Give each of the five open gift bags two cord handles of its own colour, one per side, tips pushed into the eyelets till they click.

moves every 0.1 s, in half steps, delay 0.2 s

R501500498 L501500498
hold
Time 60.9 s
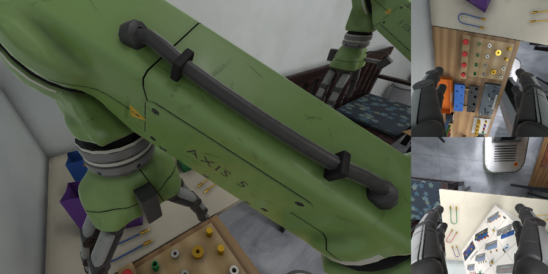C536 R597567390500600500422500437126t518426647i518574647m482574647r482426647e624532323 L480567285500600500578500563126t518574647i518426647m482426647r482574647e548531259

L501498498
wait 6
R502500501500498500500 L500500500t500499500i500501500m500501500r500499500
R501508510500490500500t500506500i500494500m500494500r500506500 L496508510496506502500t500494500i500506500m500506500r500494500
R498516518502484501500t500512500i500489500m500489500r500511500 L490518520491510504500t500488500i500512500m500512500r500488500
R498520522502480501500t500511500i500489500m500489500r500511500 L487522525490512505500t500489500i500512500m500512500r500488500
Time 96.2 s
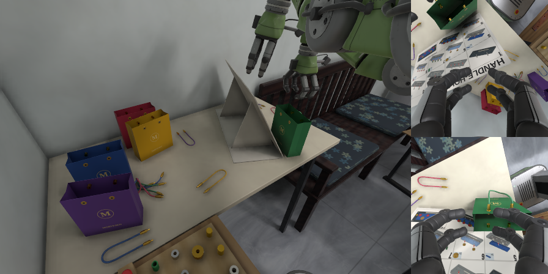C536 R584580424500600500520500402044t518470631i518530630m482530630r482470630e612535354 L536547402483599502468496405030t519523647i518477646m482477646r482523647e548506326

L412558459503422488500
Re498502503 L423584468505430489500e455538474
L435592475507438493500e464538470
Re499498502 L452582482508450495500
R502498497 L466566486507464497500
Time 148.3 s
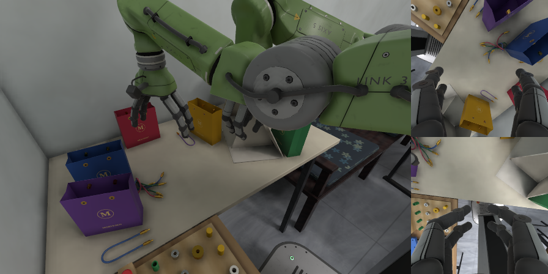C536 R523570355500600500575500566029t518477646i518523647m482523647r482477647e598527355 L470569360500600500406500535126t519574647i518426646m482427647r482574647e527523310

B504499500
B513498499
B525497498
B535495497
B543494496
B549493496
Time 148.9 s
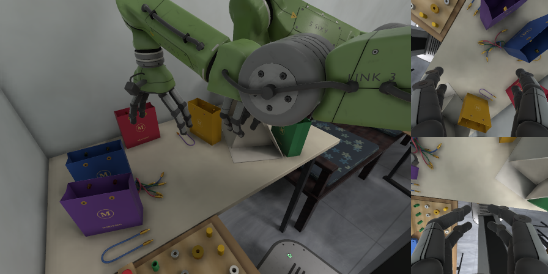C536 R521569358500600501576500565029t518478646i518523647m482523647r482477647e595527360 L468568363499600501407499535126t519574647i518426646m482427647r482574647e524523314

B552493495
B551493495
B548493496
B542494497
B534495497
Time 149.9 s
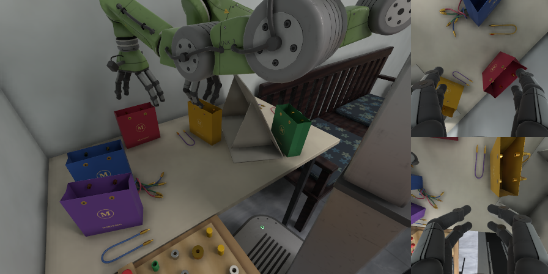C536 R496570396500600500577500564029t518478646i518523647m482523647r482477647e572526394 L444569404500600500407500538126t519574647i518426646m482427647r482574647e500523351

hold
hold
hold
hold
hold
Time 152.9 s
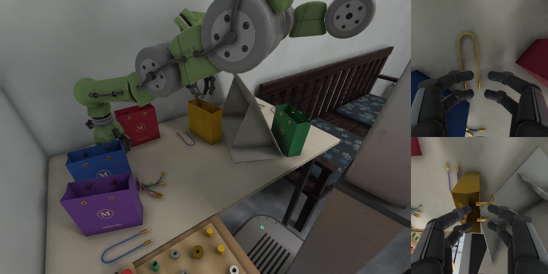C536 R496582437520595478574500568029t518477646i518523647m482523647r482477647e553519416 L417621386500600500542500591021t519520631i518483631m482483631r482517631e481531351

Lt500495498i500506497m500506498r500494497
Lt500499501i500497501m500497501r500503501
hold
hold
R506506499t500502500i500497500m500496500r500503500 L501502498497492501500
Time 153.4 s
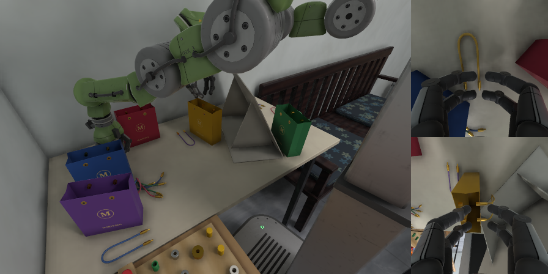C536 R496582437520595478574500568029t518477646i518523647m482523647r482477647e553519416 L417621386500600500542500591012t518516629i518488629m482488629r482512629e481531351

R507514497498498499500t500504500i500495500m500494500r500505500 L502506497494486501500
R508522495t500504500r500505500 L502514497493482503500
R507528497500500500500t500504500i500495500m500494500r500505500 L502518497492480505500
R507530497t500504500i500495500m500494500r500505500 L504520498493484503500
R506528499t500504500i500495500m500494500r500505500 L504516498496488502500
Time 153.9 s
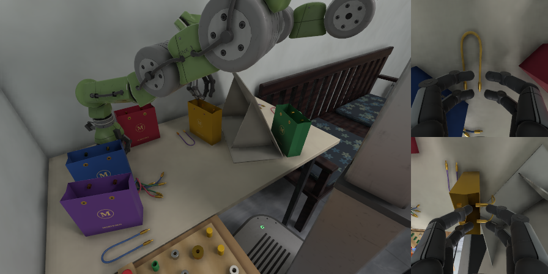C536 R497585436521595477573500568022t518481646i518519647m482518647r482481647e553520416 L416623385499600497534503594017t519517631i518484631m482484630r482516630e480531352

R503522499t500504500i500495500m500494499r500505500 L504514498
R503516499t500504500i500495500m500494499r500505500 L503510499499498502500
R503508499t500504500i500495500m500494500r500505500 L503508499
Rt500504500i500495500r500505500 L503506499
Rt500504500i500495500m500496500r500505500 L503504499
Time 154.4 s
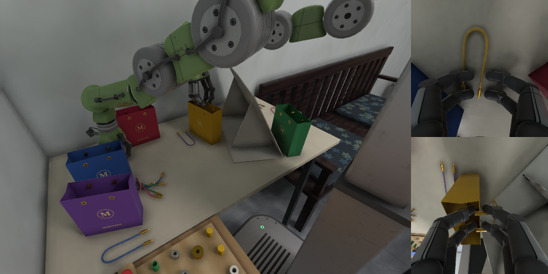C536 R497592436521595477573500568009t518487646i518512647m482510646r482488647e553524416 L417628385498600493525507597017t519517631i518484631m482484630r482516630e479531354

Rt500504500i500495500r500503500 Lm500499501
Rt500505500m500499499r500500499
Rt500503499i500494497m500493497r500507497
R503502499t500508495i500486492m500484492r500516492 Lm500499502r500501501
Rt500514492i500478487m500477487r500524488
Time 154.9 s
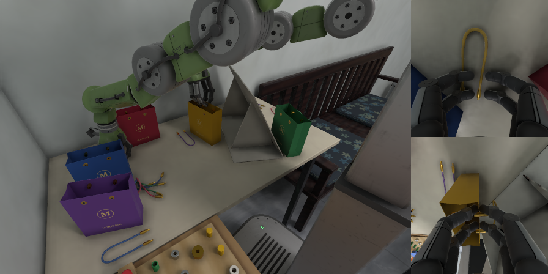C536 R497592436521595477573500568000t518492647i518507647m482507647r482491647e553524416 L416628385498600493525507597017t518516630i518484631m482484630r482516630e478531354

R503502499t500515492i500478487m500477487r500524487
Rt500514493
Rr500523488 Lr500501501
Ri500479489
Lt500498501i500503500m500502501r500498501
Lt500495500i500505500m500505500r500496500
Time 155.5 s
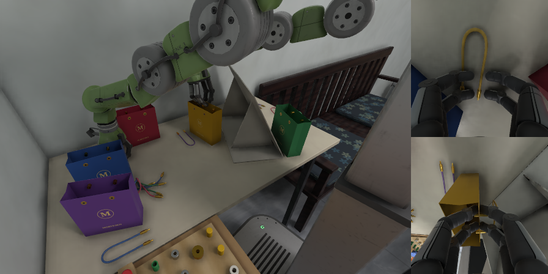C536 R497592436521595477573500568000t518493646i518505646m482505646r482493646e553524416 L416628385498600493525507597017t518516630i518484631m482484630r482516630e478531355

Lr500495500
Lt500496500i500505500m500505500r500495500
Lt500497500i500505500m500505500r500496500
Lt500497500i500505500r500496500
Lt500496500i500505500m500505500r500495500
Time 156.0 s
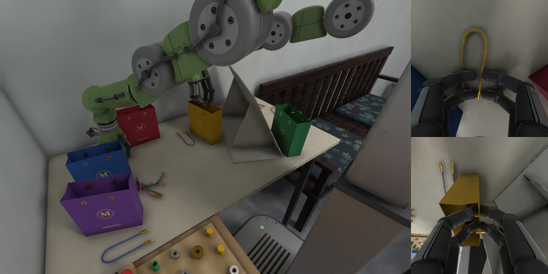C536 R497592436521595477573500568000t518493646i518505646m482505646r482493646e553524416 L416628385498600493525507597006t519511630i518489631m482489630r482511630e478531355

Lt500496500i500505500m500500499r500501500
Lt500496500i500505500m500500499r500501500
Lt500495500i500506500
Lt500497497i500506496m500506497r500493497
Lt500497497i500507495m500507497
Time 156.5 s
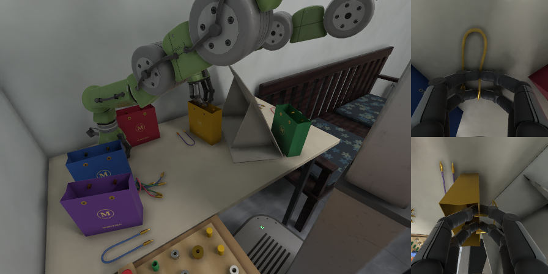C536 R497592436521595477573500568000t518493646i518505646m482505646r482493646e553524416 L416628385498600493525507597000t519507631i518494632m482489630r482510631e478531355

hold
Lt500495497i500508495m500507497r500493497
Li500509495m500508497
Lt500494496i500510494m500509496r500491496
Lr500491495
Lt500493496i500511493m500510495r500490495
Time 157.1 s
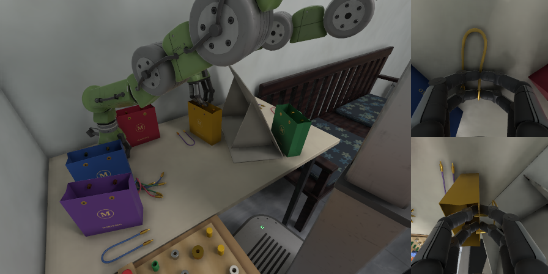C536 R497592436521595477573500568000t518493646i518505646m482505646r482493646e553524416 L416628385498600493525507597000t519508631i518494632m482490630r482509630e478531355

Lt500493495i500512492m500511494r500489494
Lt500492495i500513492m500512494
L504502498i500513491m500512493r500488493
L504488498t500491494i500514490m500513493r500487492
L498468499502496501500i500515490m500514492r500486492
L485442498504480505500t500490493i500516489m500515491r500485491
R503500499 L474420496506462509500
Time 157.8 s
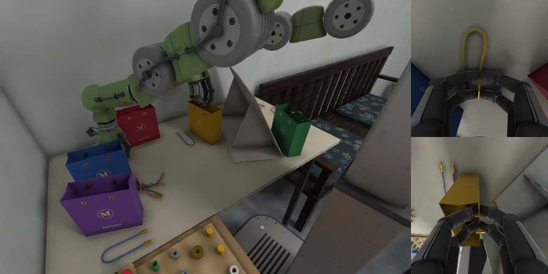C536 R497592436521595477573500568000t518493646i518505646m482505646r482493646e553524416 L416626385498600493525507597000t519507631i518494632m482491630r482509631e478531354

L463406495509442513500t500489493i500517488m500516490r500484490
L458398495508428517500t500489492i500518487m500517489r500483489
L489398498507424519500t500488491i500519486r500482488
L533404500505426518500m500518488
Re499502502 L581426504504442512500t500487491i500520485m500519487r500481487e579508479
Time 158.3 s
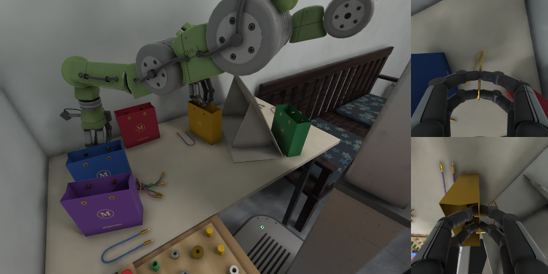C536 R497592436521595477573500568000t518493646i518505646m482505646r482493646e553524416 L407603384488599497477500597000t519507631i518494632m482491630r482508631e482529350

L612448507504460509500i500521484r500480486
L626468507502474504500t500486490m500520486
L630478504502482501500i500522483m500521486r500479485
L629482506500486500500t500485489i500523482m500522485r500478484
L629484506500486500500i500524481m500523484
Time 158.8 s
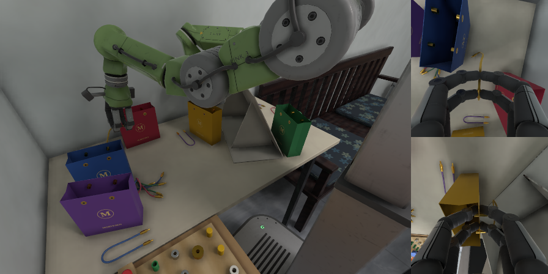C536 R497592436521595477573500568000t518493646i518505646m482505646r482493646e553524416 L432587385480598495439491579000t519507631i518494632m482491630r482508631e503532343

L629484509503486499500t500485488m500523483r500477483
L631486514503488499500t500484488i500525480m500524483r500476482
L626494525506490499500t500484487i500526479m500524482
L614506541508492495500t500483487i500526478m500525481r500475481
Rt500515492i500479488m500478488r500522488 L573528568513500491500t500483486i500527477r500474480
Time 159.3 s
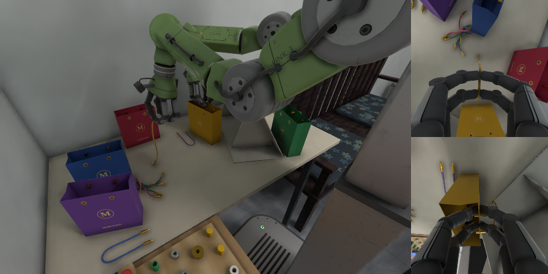C536 R497592436521595477573500568000t518493646i518505646m482505646r482493646e553524416 L465583388479598495430488570000t519507631i518494632m482491630r482508631e522533330

L529548592516508489500t500482486m500526480r500474479
L497558602518514490500t500482485i500528476m500527479r500473478
L486556597518514490500t500481485i500528475m500527478
L497536572511510493500t500481484i500529474m500528477r500472477
L514516545507506497500
